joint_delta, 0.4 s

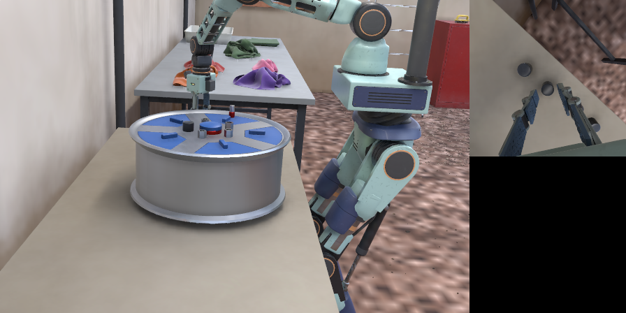R joints 5 73 -41 80 55 49 -29, 522 -290 50, -1 -1 -100, -55 -83 1, 44. Torso joints 385. Base. Camera 410 1549 567, -1 -94 -33, -100 -1 5

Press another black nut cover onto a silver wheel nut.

R509522513486506484500500 B500500500
